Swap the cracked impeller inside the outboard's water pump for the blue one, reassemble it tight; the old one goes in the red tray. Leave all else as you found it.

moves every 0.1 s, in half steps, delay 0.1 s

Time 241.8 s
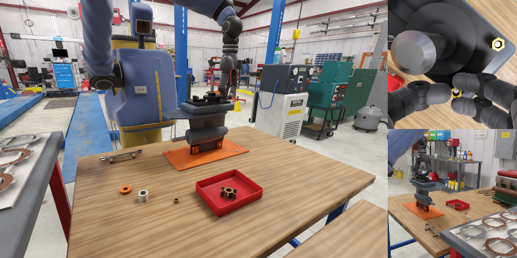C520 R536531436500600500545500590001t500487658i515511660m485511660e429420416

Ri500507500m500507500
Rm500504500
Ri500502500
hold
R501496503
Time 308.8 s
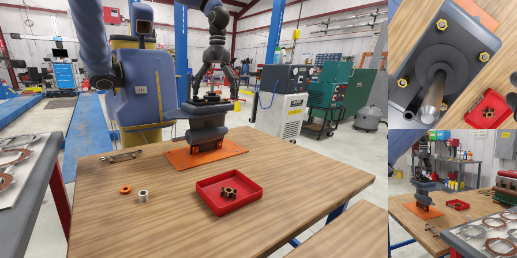C520 R521523433500600500588500452147t500415678i515585678m485585678e416417412

R516540484t500498499
R525518525
R533498547
R539490545t500505502
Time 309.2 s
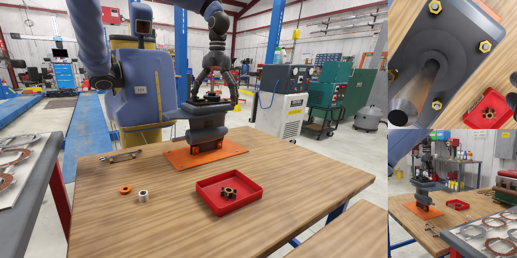C520 R524529432500600500588500453152t500405673i515585678m485585678e418419411

R504468521t500511504e498486512
R459454495t500510503e449476501
R457482466t500503501e452496484
R488530452t500499500e491524474
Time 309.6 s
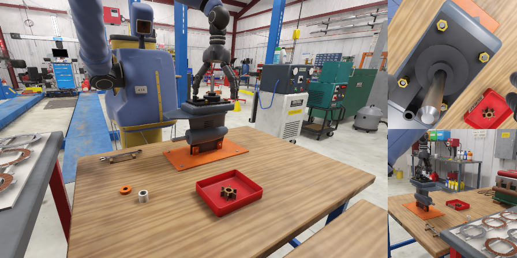C520 R521523433500600500588500452147t500416677i515585678m485585678e416416412

R515542481
R525518525
R532498548
R540490548
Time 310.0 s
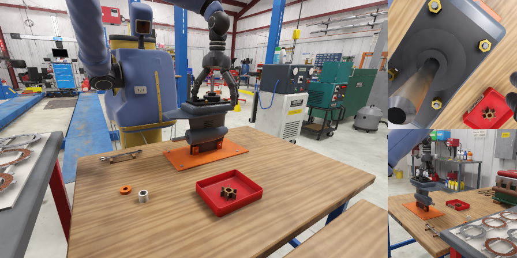C520 R524529431500600500588501453152t500405674i515585678m485585678e418419411

R506468522t500510503e498486512
R459454495500502500500t500509503e449476501
R457482466t500503501e452494484
R487530454t500499500e491522474
